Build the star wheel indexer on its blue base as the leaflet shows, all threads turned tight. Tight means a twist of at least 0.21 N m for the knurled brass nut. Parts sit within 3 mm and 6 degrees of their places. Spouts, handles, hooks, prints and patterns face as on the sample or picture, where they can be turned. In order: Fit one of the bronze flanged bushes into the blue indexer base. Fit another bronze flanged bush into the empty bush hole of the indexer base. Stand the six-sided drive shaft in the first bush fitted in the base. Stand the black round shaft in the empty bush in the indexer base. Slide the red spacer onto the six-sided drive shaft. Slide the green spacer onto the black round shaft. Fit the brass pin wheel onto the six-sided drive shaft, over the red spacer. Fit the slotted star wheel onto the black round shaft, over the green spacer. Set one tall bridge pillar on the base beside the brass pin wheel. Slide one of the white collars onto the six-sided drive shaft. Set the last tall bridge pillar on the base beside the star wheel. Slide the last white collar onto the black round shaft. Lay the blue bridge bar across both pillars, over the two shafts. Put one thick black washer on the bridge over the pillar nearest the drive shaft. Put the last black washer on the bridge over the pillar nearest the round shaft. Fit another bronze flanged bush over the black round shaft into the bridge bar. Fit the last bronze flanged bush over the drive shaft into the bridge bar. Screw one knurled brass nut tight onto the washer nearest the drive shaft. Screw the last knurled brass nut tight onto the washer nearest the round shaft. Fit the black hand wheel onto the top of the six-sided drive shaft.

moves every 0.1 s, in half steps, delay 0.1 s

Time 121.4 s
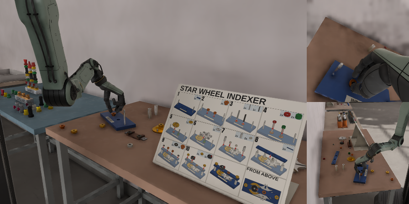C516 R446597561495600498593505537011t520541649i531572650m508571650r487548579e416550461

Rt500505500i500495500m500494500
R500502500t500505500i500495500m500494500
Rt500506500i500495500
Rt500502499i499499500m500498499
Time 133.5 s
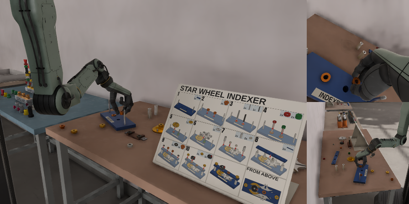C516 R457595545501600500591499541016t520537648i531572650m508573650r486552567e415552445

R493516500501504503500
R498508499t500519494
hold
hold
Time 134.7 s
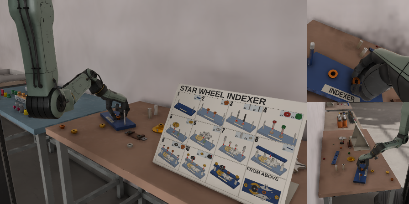C516 R454601545504599514593491537015t519537648i532571650m509572650r486552567e414552436

R499502494
R499502494
R499502494
R499502494
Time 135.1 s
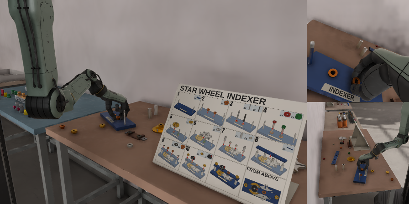C516 R454601544504599514593491537015t519538648i532571650m509572650r486552567e414552436

hold
hold
R498502499494500501500
R500502500489500502500
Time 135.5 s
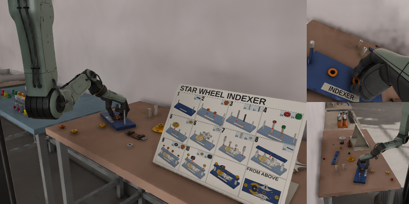C516 R454601544504599515593491537015t519538648i532572650m509573650r486552567e414552435

R501504503486500503500
R501504503485500505500
R501506503485500505500
R502506504485500505500
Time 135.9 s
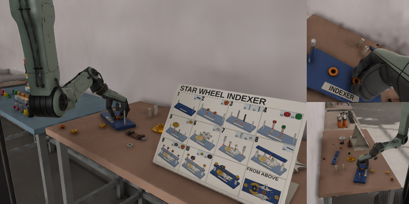C516 R454601545502600506593496537015t519538648i532572650m509573650r486552567e414552441

R502506504488500504500t504528490i496486495
R501506506491500503500
R501506503493500503500
hold
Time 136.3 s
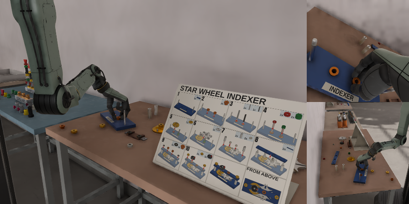C516 R454602545499600498593502537015t519538648i531571650m509573650r486552567e415552447

hold
R500504500t502515496i499493498m499493497
R500502500t500501500i500500501m500499500
R500500500t500499500i500501500m500501500
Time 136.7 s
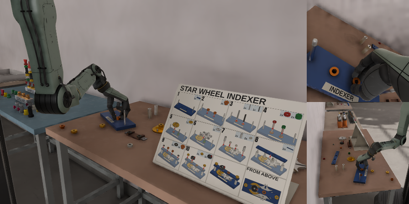C516 R454601545499600497593503537016t519537649i531571650m508573650r486552567e415552447

hold
Rt500500499i500501499m500501499
Ri500502500m500501500
Rt500498500i500504500m500504500
Rt500497500i499504500
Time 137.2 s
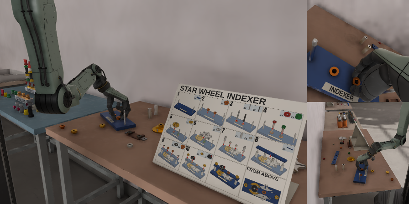C516 R454601545498600496593503537021t519534648i531573650m509575650r486552567e415552447

R503490499i499504500
R503480499502500504500t501500500m501500500
R502478501504500505500i500501500m500501500r500498504
R503484499502500504500t500502500m499500500r500499506
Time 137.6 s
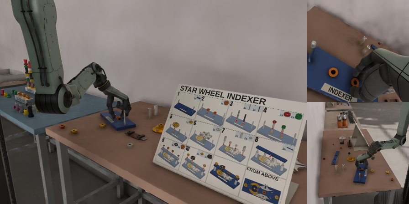C516 R454599546497600497593504537027t519532648i530578649m509578650r486552567e415552447

Rm499500500r500499506
R502498501t500501500r500499507
Rr500499506
Rr500499505
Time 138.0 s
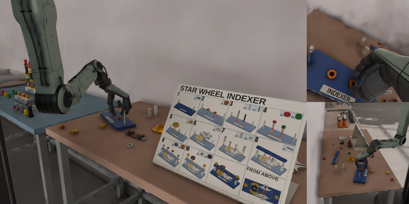C516 R454597546495600498593505537025t519534648i530578649m508578650r487550575e416552447

Rt500501500m500498500
Rt500504500i501497500m500495500
Rm500495500
Rt500504500i500497500m500495500
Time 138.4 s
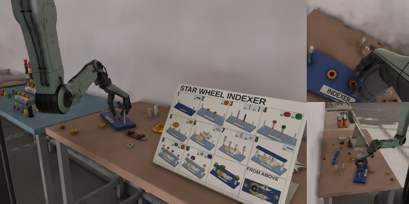C516 R454597546496600498593505537022t519535648i530577649m508576650r487549580e416552448

Rt500503500i500496500m500495500
Rt500503500m500495500
Rt500503500i500496500m500495500
Rt500503500i500496500m500495500
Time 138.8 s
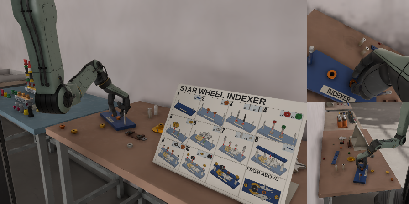C516 R454597546496600498593505537012t520540648i531572650m508569650r487549580e416552448

Rt500503500i500496500m500495500
Rt500504500i500496500m500495500
Ri500496500
Rt500504500i500496500
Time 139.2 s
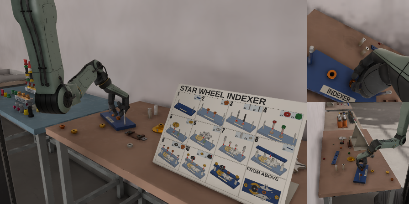C516 R454597546496600498593505537003t520544648i531568650m508563650r487549580e416552448

Rt500504500i500496500
Rt500504500i500497500
R500502500t500501500i499500500
Rt500504499i499498500m500498499r500500499
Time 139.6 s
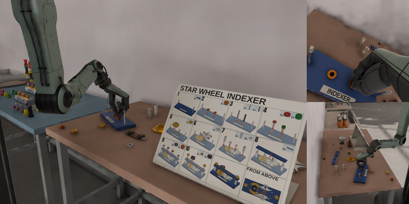C516 R454597546496600498593505537000t520548649i531563650m508562650r487549580e416552448

R498502499t501509497i499495498m499495497r500500496
R498504499t501514495i499493497m499493496
R500506500t500506498i499497499m500497499r500500496
R500508500t500501500i499500500m500499500r500500497
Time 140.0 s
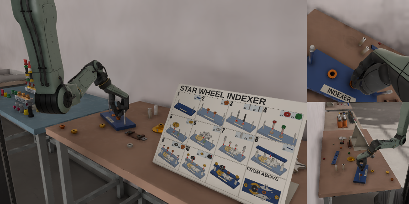C516 R454598546496600498593505537000t520550648i531561649m508560649r487549576e416552447

R501508498r500500497
R499510497t501506498i500497499m500497499r500501497
R499514497t501512495i499494497m499495497
Rt501513495m499494497r500501497
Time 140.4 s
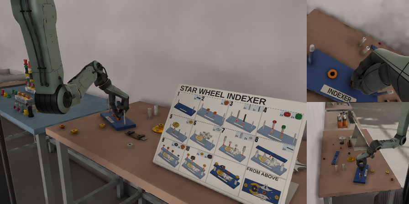C516 R454599546496600498593505537000t520550648i530562650m508560649r487549572e416552447

Rr500501497
hold
Ri499494498r500501498
hold
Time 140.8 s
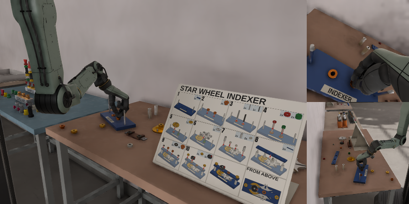C516 R454599546496600499593505537000t520551648i531561649m507559649r487551568e416552447

R499516497
R499522497
R498526496
R499530494
R499528494
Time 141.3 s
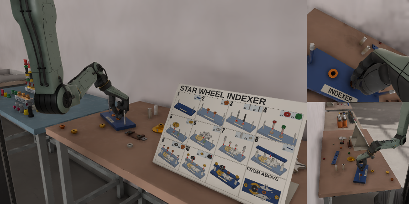C516 R454600546496600499593504537000t520551648i531561649m507559648r487551568e416552447

R499528494
hold
hold
R498520496t501509496i499498499m500498498
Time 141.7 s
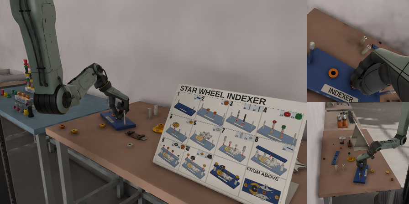C516 R454601546496600500593504537000t520550648i531560649m507559649r487551568e415552447

R498512496498500499500t500497499i501507501m501508500r500499505
R498502496499500494500t500484501i501519502m501518502r500499506
R499490497499500494500t500479502i501517501m501522502r500497509
R500486500501500496500i500517501m500517501r500498508
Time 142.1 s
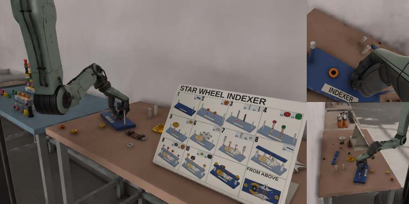C516 R454600545498600499593502537011t520541648i531571650m508572650r487550573e415552446

R499488502i499508500m500508500
R499494502501500498500t500498500m500502500
Rm500499500
hold
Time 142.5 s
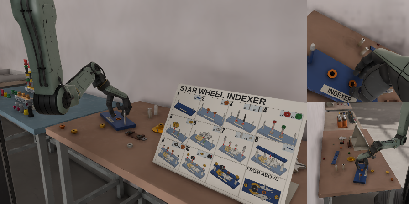C516 R454598546500600500593500537034t520530649i530583650m508584650r487548580e415552446

hold
R507490497500504500500
R513480494500506500500
R532476488500510500500
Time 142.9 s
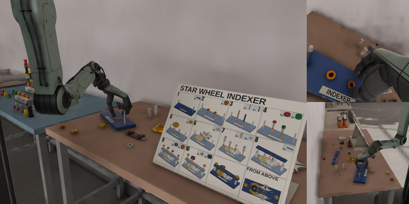C516 R455597545500600500593500536034t520530649i530583650m508582650r487548580e415552446

R550476478500516500500
R569474471500522500500
R582474466498526499500
R591476464498528499500
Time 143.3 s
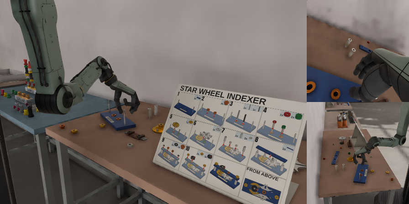C516 R467591540500600501597500523034t520530649i530583650m508582650r487548580e416552447

R592478462498528499500
R592480462498526499500
R593482461498526499500
R595482462501528498500
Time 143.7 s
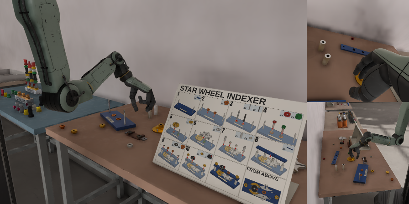C516 R488586532499600500600501502034t520530649i530583650m508582650r487548580e420551451

R593484461499528497500
R593486461498528499500
R595486462498528499500
R595488462498528499500
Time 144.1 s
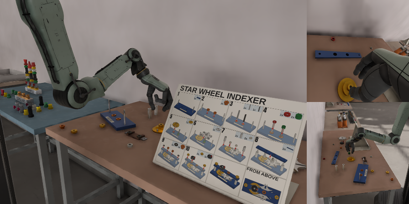C516 R508583523499600500598501481034t520530649i530583650m508582650r487548580e427550457

R592490462498526499500
R586492463499526497500
R579496468499524497500
R565500473498518499500
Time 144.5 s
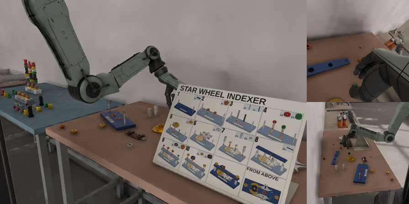C516 R528581515499600500592501462034t520530649i530583650m508582650r487548580e438546463

R549504480498514499500
R530508486499510497500
R516510494501506498500
R506506499
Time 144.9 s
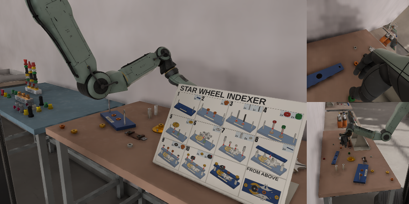C516 R538582511500600500588500453034t520530649i530583650m508582650r487548580e445543466

hold
hold
Rt500499500i500502500
Rt500490502i499512503m499490493
Rt500475502i496527502m498477474
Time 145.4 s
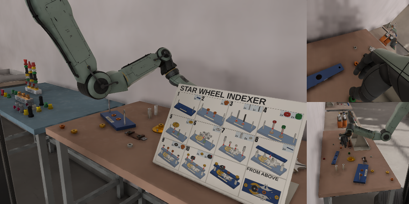C516 R538583511500600500588500453035t520529649i530584650m508582650r487548580e446543466

Rt500468500i492534499m499472454
Rt500470497i492526496m501483453
Rt500480497i493515496m501495470
Rm501499487
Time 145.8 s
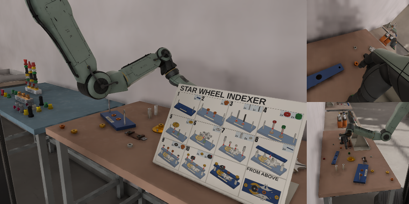C516 R538583511500600500588500453074t519493649i522620650m507552597r487548580e446543466

Rm500500496
Rm500500498
hold
R500496500
R500482500e500482500
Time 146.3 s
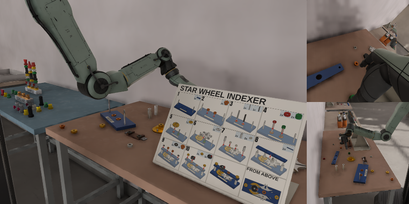C516 R538583511500600500588500453083t519487647i519625648m508552590r487548580e446543466

R500466500e500464500
R500456500e500456500
R498456499e502458501
R500462500e500460500
